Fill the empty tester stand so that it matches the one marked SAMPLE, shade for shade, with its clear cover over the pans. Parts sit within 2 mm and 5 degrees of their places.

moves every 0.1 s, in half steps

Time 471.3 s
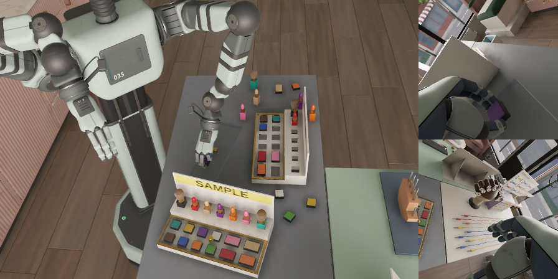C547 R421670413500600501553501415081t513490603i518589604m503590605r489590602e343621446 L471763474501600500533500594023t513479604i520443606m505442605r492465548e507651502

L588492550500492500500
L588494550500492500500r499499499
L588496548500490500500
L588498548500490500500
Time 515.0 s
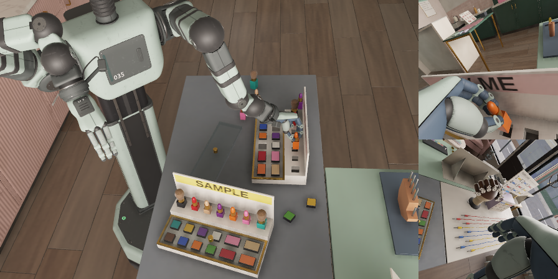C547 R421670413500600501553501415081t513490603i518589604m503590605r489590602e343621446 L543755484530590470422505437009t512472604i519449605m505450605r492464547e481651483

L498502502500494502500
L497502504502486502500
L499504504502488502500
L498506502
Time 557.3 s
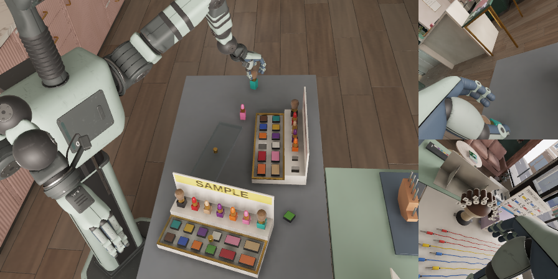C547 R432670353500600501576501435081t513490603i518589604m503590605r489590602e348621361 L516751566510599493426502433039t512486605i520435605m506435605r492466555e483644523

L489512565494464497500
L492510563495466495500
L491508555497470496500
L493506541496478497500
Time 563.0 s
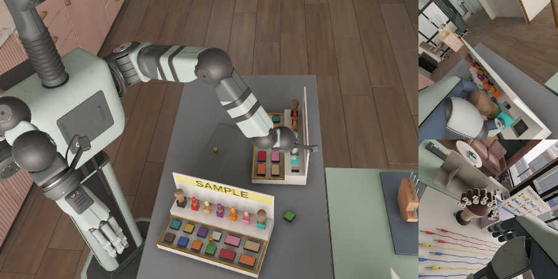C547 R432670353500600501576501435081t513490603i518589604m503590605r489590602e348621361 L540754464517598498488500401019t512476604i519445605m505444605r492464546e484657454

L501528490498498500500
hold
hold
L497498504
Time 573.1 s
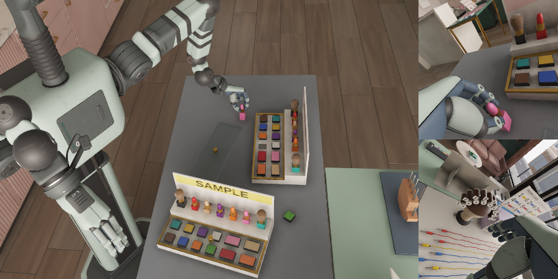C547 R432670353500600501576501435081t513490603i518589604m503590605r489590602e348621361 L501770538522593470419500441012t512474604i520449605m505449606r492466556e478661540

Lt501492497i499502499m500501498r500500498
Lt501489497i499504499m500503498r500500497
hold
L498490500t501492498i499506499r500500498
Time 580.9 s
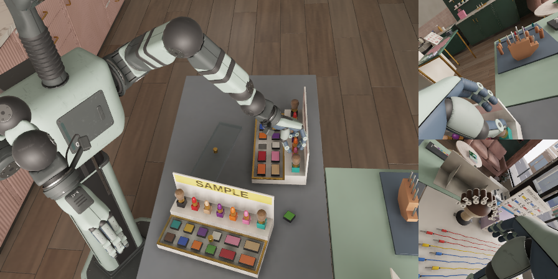C547 R432670353500600501576501435081t513490603i518589604m503590605r489590602e348621361 L537734453512595471405502469022t512478604i520443605m505444605r492466555e469632453

L489492444502536500500e495500493
L491500446502534500500e499508492
L489508446502534502500e505512495
L489516448502534502500e511518495
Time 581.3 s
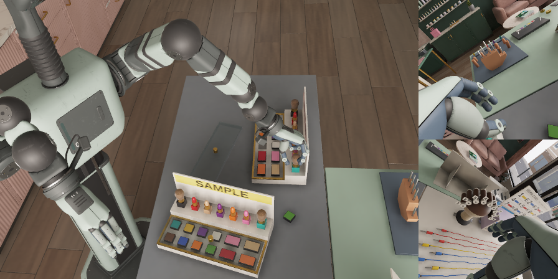C547 R432670353500600501576501435081t513490603i518589604m503590605r489590602e348621361 L535735441503596471400502496022t512478604i520443605m505444605r492466555e468633451

L490522450502536500500e515524494
L492528455500536500500
L493536461500534500500
L493542465502534500500
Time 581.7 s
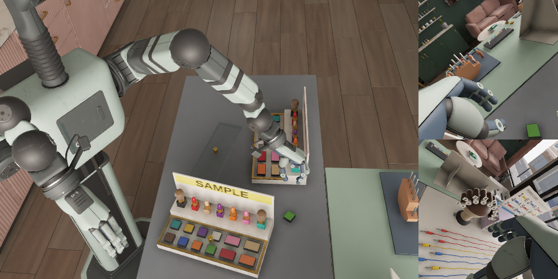C547 R432670353500600501576501435081t513490603i518589604m503590605r489590602e348621361 L533743431495596473403501523022t512478604i520443605m505444605r492466555e473639450

L494548471502534500500
L495552477502534498500
L496552485502534498500
L497554490502536500500
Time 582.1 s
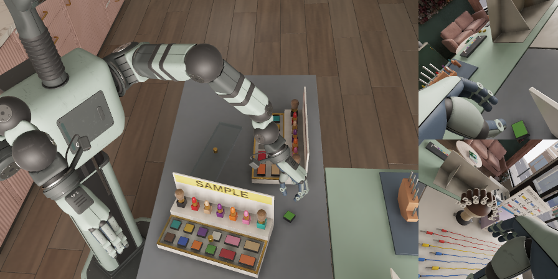C547 R432670353500600501576501435081t513490603i518589604m503590605r489590602e348621361 L532754426489597477412501548022t512478604i520443605m505444605r492466555e479649451

L499556494502534500500
L498556498502530498500
L498552500500524498500
L498542500500512500500
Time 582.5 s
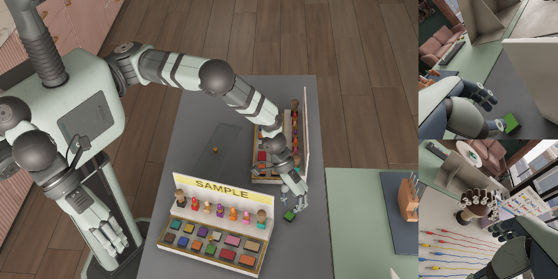C547 R432670353500600501576501435081t513490603i518589604m503590605r489590602e348621361 L532767425485597481424501565022t512478604i520443605m505444605r492466555e485663453

L498528500
L498512502
hold
hold
hold
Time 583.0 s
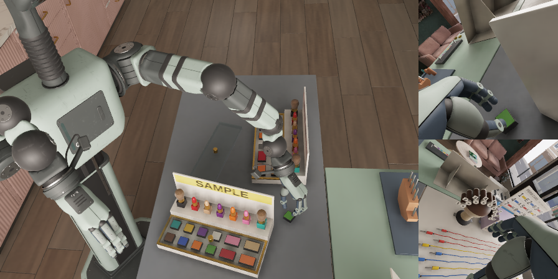C547 R432670353500600501576501435081t513490603i518589604m503590605r489590602e348621361 L532769425485597482424500565022t512478604i520443605m505444605r492466555e486667453

L498506500t500503500i500497500m500496500
L498516500t500507500i500493500m500493500
L498522502m500493500
L500522502
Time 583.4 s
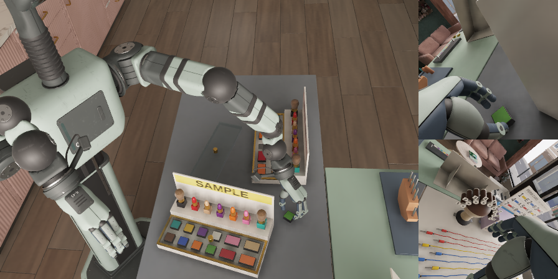C547 R432670353500600501576501435081t513490603i518589604m503590605r489590602e348621361 L532773425485597482424500565034t512484604i520437605m505437605r492466555e486669454

L500522502
L498518502
L498512502
L498506500
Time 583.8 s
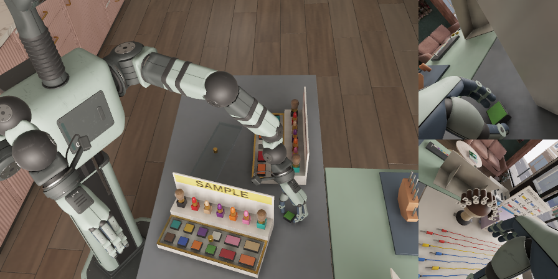C547 R432670353500600501576501435081t513490603i518589604m503590605r489590602e348621361 L532777425485597482424500565036t512485604i520436605m505436605r492466555e487673454

L498502500
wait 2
Lt500498500i500502500m500502500
L498500502t500495500i500505500m500505500
hold
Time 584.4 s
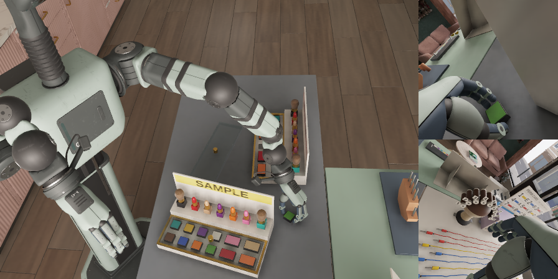C547 R432670353500600501576501435081t513490603i518589604m503590605r489590602e348621361 L532778425485597482424500565030t512482604i520439605m505439605r492466555e487674454

Lt500495500i500505500m500505500
L498498502t500496500i500504500m500504500
Li499502500m500501500
Lt501493498i499503499m500502499r500500499
L498496502t501489497i499504499m500504498r500500497
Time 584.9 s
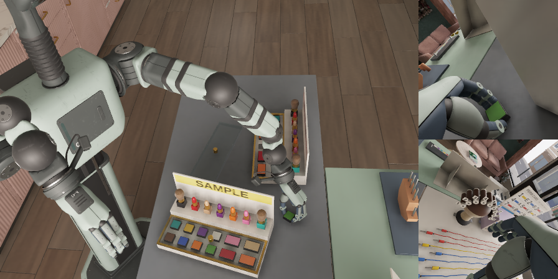C547 R432670353500600501576501435081t513490603i518589604m503590605r489590602e348621361 L532778425485597482424500565025t512479604i520442605m505442605r492466555e487674454

L498486502500504500500
L497472506500508500500t501490498i499507499m500506499
L496458516498514500500r500500498
L493450525498518500500m500506498r500500498e505474511
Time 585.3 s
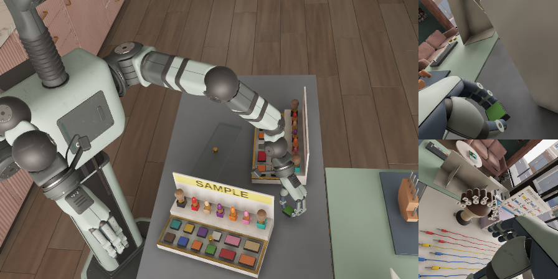C547 R432670353500600501576501435081t513490603i518589604m503590605r489590602e348621361 L531771427483597482429501571023t513479604i520443606m505443605r492466552e487670455

L490446547500524500500t501489498r500500498e506472517
L485448565500528500500
L481456580500530500500i500505498r500500498
L480462590500532500500
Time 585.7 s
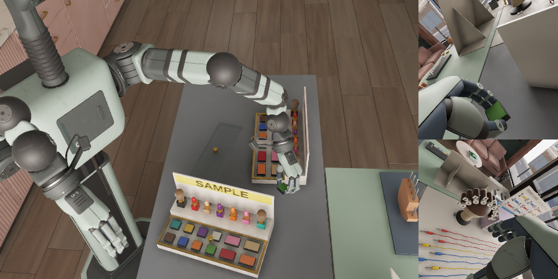C547 R432670353500600501576501435081t513490603i518589604m503590605r489590602e348621361 L528761442481597487446501584023t513479605i520443605m505443605r492466549e490664461

L478472594500532500500
L479480598500534500500r500499499e525500574
L479490596500532502500e522492592
L477496598500532502500e517492599
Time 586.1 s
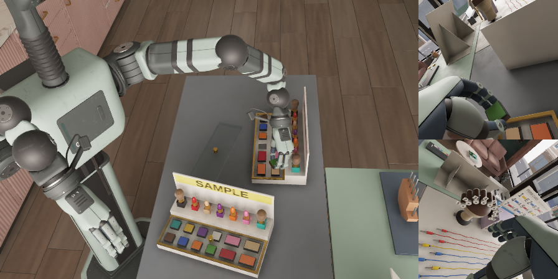C547 R432670353500600501576501435081t513490603i518589604m503590605r489590602e348621361 L524757464478597492468501595023t513479605i520443605m505443605r492465548e495662477

L477502598500532500500t500489497i499505499r500499499e511502596
L477508596500532500500e506512594
L478516592500532500500e500520589
L479524586502530500500e498532576
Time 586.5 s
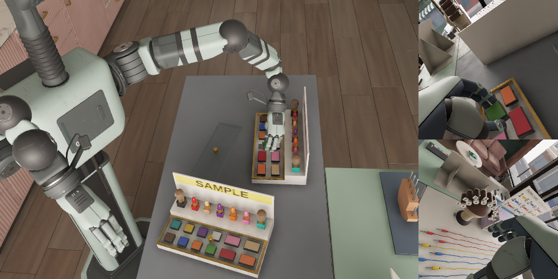C547 R432670353500600501576501435081t513490603i518589604m503590605r489590602e348621361 L520760485477597497493501600023t512479604i520443605m505443605r492465547e496664498

L480532572502528500500e496540560
L485536552500522500500e496546544
L490536531500516500500e498546528
L494532515502512500500e500540514
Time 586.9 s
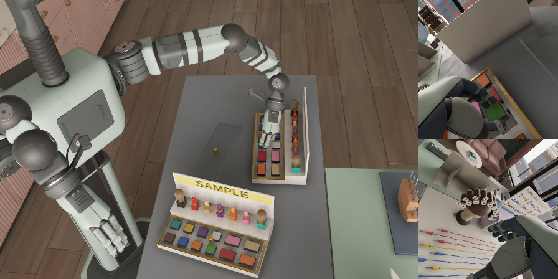C547 R433670353500600501576501435081t513490603i518589604m503590605r489590602e348621361 L517768495476597502508500600023t512479604i520443605m505443605r492465547e496673508

L497518506502508500500
hold
hold
hold
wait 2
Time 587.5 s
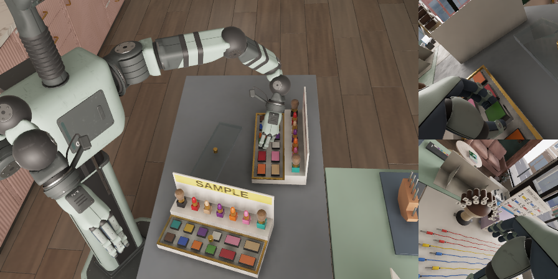C547 R432670353500600501576501435081t513490603i518589604m503590605r489590602e348621361 L517770496476597503511500599023t512479604i520443605m505443605r492465547e495676509

L497498496
hold
hold
hold
hold
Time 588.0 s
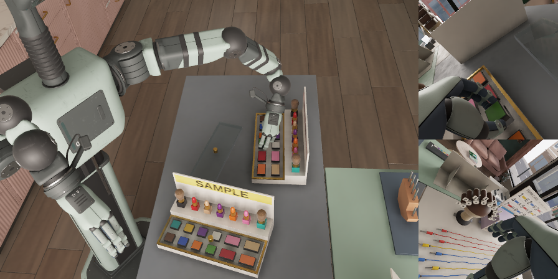C547 R432670353500600501576501435081t513490603i518589604m503590605r489590602e348621361 L517770495476597503511500599023t512479604i520443605m505443605r492465547e496676509

L496502499497502504500
L496506501497504508500
L496508503
L498506502
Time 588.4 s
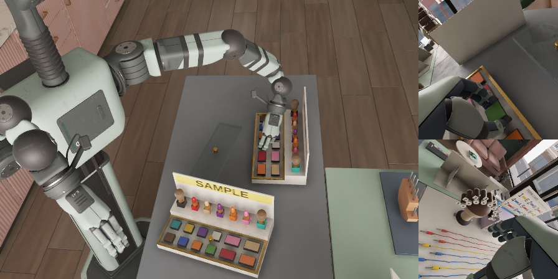C547 R433670353500600501576501435081t513490603i518589604m503590605r489590602e348621361 L517772496473596502513502599023t512479604i520443605m505443605r492465547e495680511

L496506499
L496504499
L498502498
L498502500
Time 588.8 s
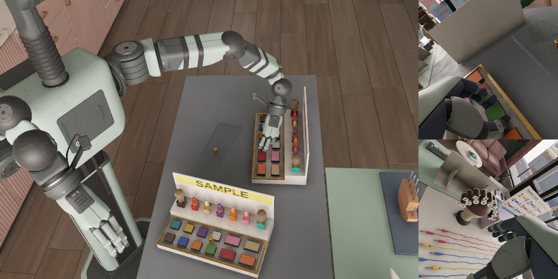C547 R432670353500600501576501435081t513490603i518589604m503590605r489590602e348621361 L517773496473596502513501599023t512479604i520443605m505443605r492465547e494682512

hold
L496500501
hold
hold
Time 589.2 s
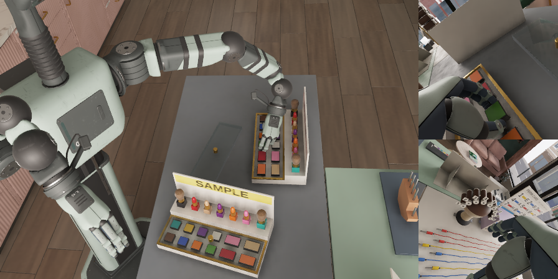C547 R432670353500600501576501435081t513490603i518589604m503590605r489590602e348621361 L517773496473596502513502599023t512479604i520443605m505443605r492465547e494682512

Lt501494499i500502500m500502500
Lt500499500i500501500m500500501
Lt500501500i500499500m500499500
hold
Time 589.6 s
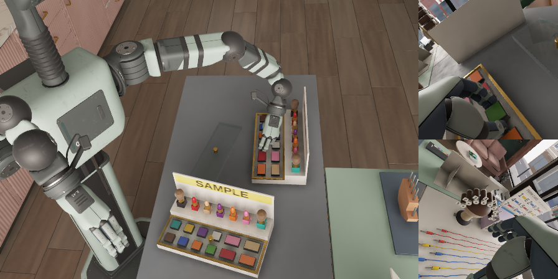C547 R432670353500600501576501435081t513490603i518589604m503590605r489590602e348621361 L517773496473596502512502599025t512480605i520442605m505442605r492465547e494682512

Lt500501500i500499500m500498500
Li500498500m500498500
Lt500502500i500497500m500496501
Lt500503500m500496501
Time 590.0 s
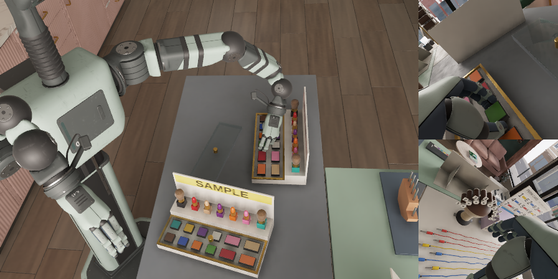C547 R432670353500600501576501435081t513490603i518589604m503590605r489590602e348621361 L517773496473596502512502599028t512481605i520440605m505441604r492465547e494682512

Li500499500m500495501
hold
L496496497t500501500m500495501
L496490497m500495501
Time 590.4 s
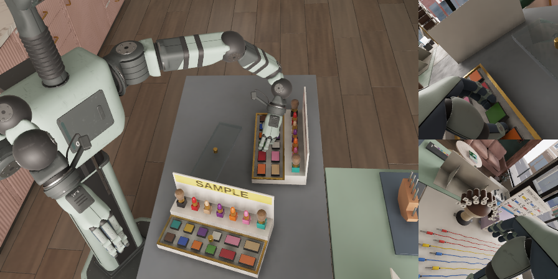C547 R432670353500600501576501435081t513490603i518589604m503590605r489590602e348621361 L517773496473596502512502599031t512483604i520439605m505439604r492465547e494682512

L496484497
L496478497t500499500
L490474497498502498500t501500500m500502500r500501504
L478470497499504494500i500499500r500502505e504454482
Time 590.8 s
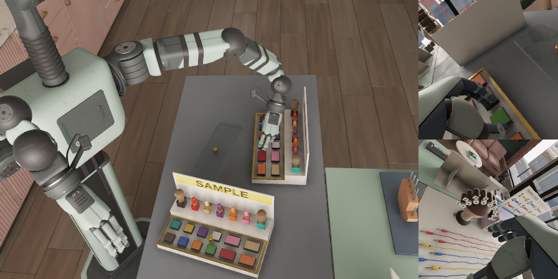C547 R433670353500600501576501435081t513490603i518589604m503590605r489590602e348621361 L516769495473596502513502599033t512483604i520439605m505436605r492465548e495677510

Re504498501 L460472497499508492500r500502505e506440469
L440476496499512490500r500500505e506444452
L426480496498512486500r500500503e500442452
L412484494498514484500e499450449
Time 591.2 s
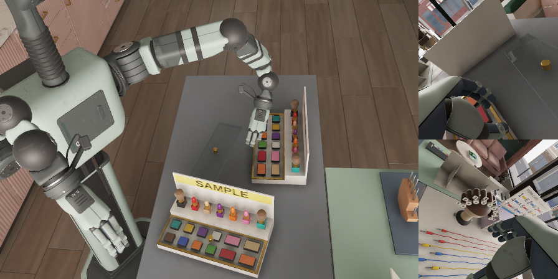C547 R432670353500600501576501435081t513490603i518589604m503590605r489590602e348621361 L505764495482598502521502598033t513483604i520438605m505438605r492466554e496664501

L402492495498516484500r500500501
L402496495496518485500
L410500494496516487500
L424504496498512488500
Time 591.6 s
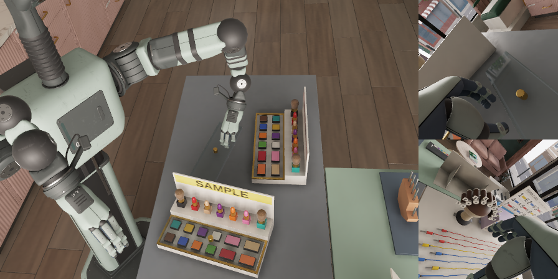C547 R432670353500600501576501435081t513490603i518589604m503590605r489590602e348621361 L485763494494600501532501595033t513483604i520438605m505438605r492466555e496660491

L440508498497510490500
L456512498497508494500
L472510498499506496500
hold
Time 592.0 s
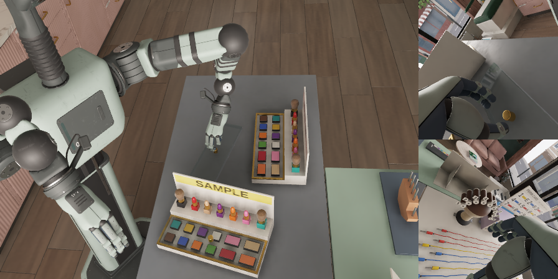C547 R432670353500600501576501435081t513490603i518589604m503590605r489590602e348621361 L475766493500600500538500592033t513483604i520438605m505438605r492466555e496662490

L496500499
hold
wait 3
L500500502
hold
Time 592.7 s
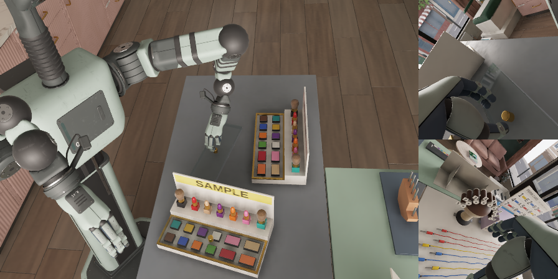C547 R432670353500600501576501435081t513490603i518589604m503590605r489590602e348621361 L475766494500600500538500592033t513483604i520438605m505438605r492466555e496663490

hold
hold
L498510500t500497500i500503500m500503500
L498524498t500495500i500505500m500504500
L498528500m500505500
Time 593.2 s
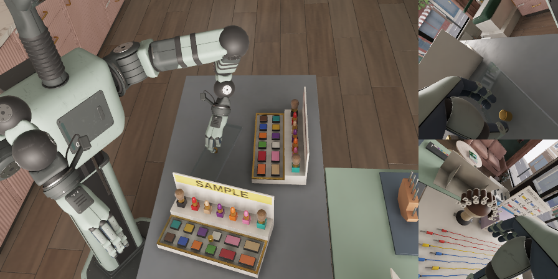C547 R432670353500600501576501435081t513490603i518589604m503590605r489590602e348621361 L476769493500600500538500592028t513481604i520440605m505440605r492466555e497665491

L498526500i500501500m500501500
L500522500t500499500i500501500m500501500
L498514502t500498500i500501500m500501500
Lt500494498i499504499m500503499r500500499
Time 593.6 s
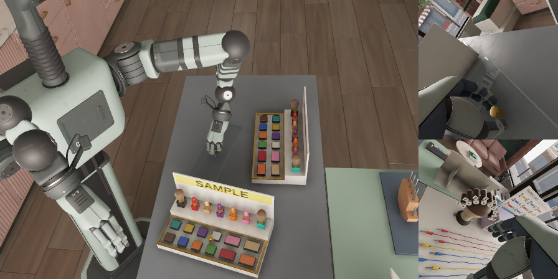C547 R432670353500600501576501435081t513490603i518589604m503590605r489590602e348621361 L476774493500600500538500592023t513479605i520443605m505442605r492466555e497669492

Lt499500500i500501500m500501500r500500501
Lt500501500i500499500
L498500500r500500501
Lt500500501i500501500m500501500
Lt500496500i500504500m500504500
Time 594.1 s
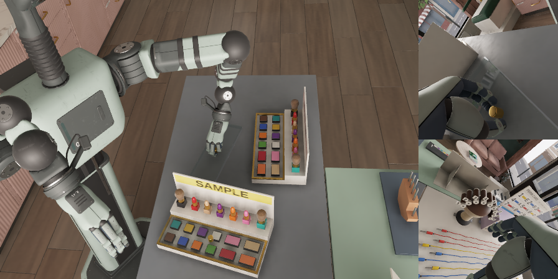C547 R432670353500600501576501435081t513490603i518589604m503590605r489590602e348621361 L476774493500600500538500592022t513478604i520443605m505443605r492466556e497669492

Lt500495500i500505500
Lt500494500i500504500m500504500
Li500504500m500504500
Lt500496500i500504500m500504500
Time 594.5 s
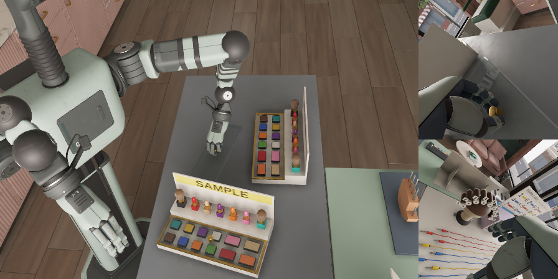C547 R432670353500600501576501435081t513490603i518589604m503590605r489590602e348621361 L476774493500600500538500592012t513473605i520448605m505448605r492466556e497669492

Lt500499499i500501500m500500501
Lt500495498i499501499m500501499r500500499
Lt501490496i499503498m500502498r500500497
Lt501488496i499505498m500504497
L498496500m500504498
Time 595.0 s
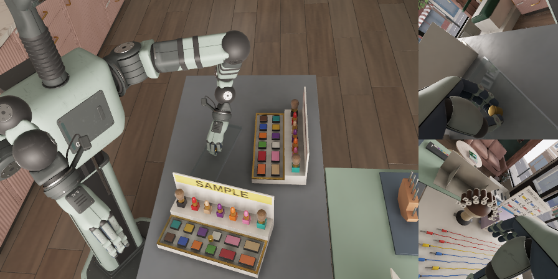C547 R432670353500600501576501435081t513490603i518589604m503590605r489590602e348621361 L476774493500600500538500592009t513471604i520448605m505449604r492466554e497669492

L500486500498498500500t501491498r500500498
L504476501498496500500r500500498
L516468502500494500500r500500498
L532464504500492502500t501491497i499506498r500500498
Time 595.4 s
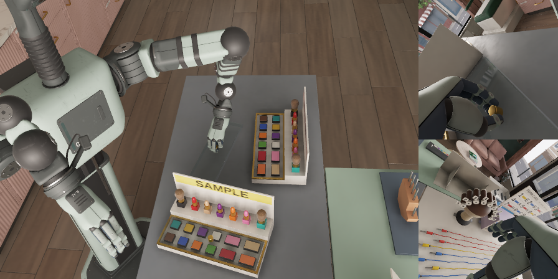C547 R432670353500600501576501435081t513490603i518589604m503590605r489590602e348621361 L478770494500600500536500593009t513470604i520448605m505449604r492466551e497665493

L550464507498488502500
L567468509498486502500r500500498
L582474509498486502500
L588480510498486502500e492480547
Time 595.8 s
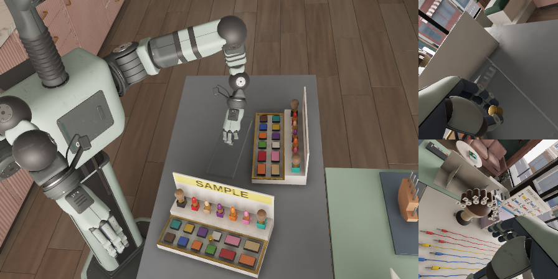C547 R432670353500600501576501435081t513490603i518589604m503590605r489590602e348621361 L492763495498600498526502596009t513470604i520448605m505449604r492466549e496659497

L588486510498484502500r500499498e491488555
L583490511498484502500e494506548
L571494509498486502500e495514538
L562498506498488500500e496518534
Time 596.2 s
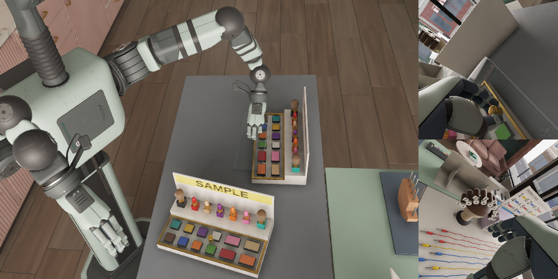C547 R433670353500600501576501435081t513490603i518589604m503590605r489590602e348621361 L511761497497600496515505599009t513470604i520448605m505449604r492465548e494659508

L546502504500492500500r499499499
L532502504500494500500
L514500502
L502498500
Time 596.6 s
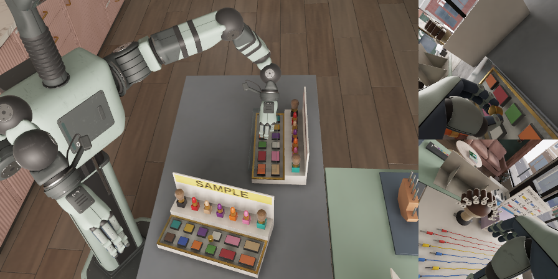C547 R433670353500600501576501435081t513490603i518589604m503590605r489590602e348621361 L519762498496600495510505599009t513470604i520448605m505449604r491464547e494663512

hold
hold
hold
hold
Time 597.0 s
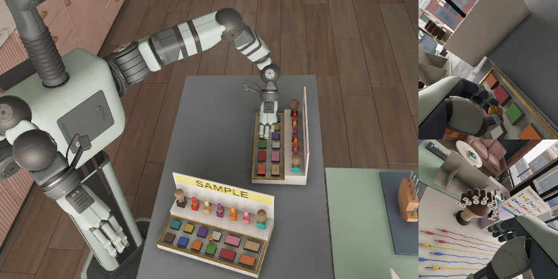C547 R432670353500600501576501435081t513490603i518589604m503590605r489590602e348621361 L519762498497600495510505599009t513470604i520448605m505449604r491464547e494663512

hold
L496496497
hold
hold
hold
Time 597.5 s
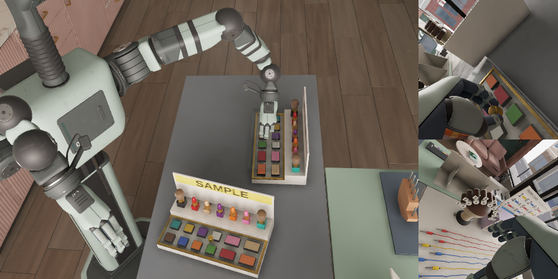C547 R432670353500600501576501435081t513490603i518589604m503590605r489590602e348621361 L519762497497600495510505599009t513470604i520448605m505449604r491464547e494663512

L504500499502502502500
L512502500503502506500
L514502500503502508500
L514502500503500508500
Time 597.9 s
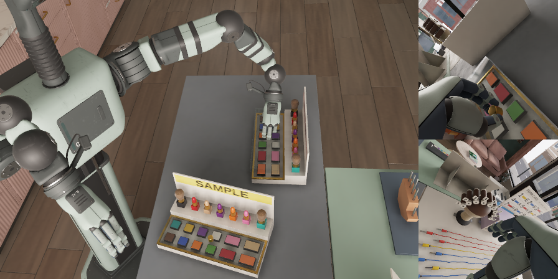C547 R433670353500600501576501435081t513490603i518589604m503590605r489590602e348621361 L521763497492600497512504599009t513470604i520448605m505449604r491464547e494665513

L516504500503500504500t502491497m500503499
L514504498
L506506499500500498500
L498510500499500494500
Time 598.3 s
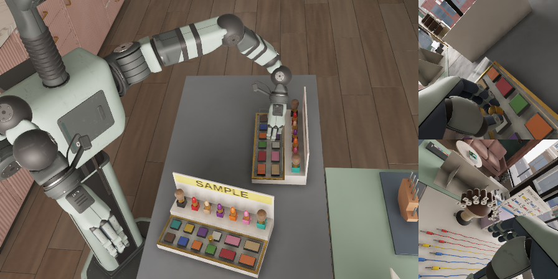C547 R433670353500600501576501435081t513490603i518589604m503590605r489590602e348621361 L525764497491600498511503599009t513470604i520448605m505449605r491464547e494669514

L494512499499500490500
L492512499498500488500
L490510499498500486500
L488506500498500484500
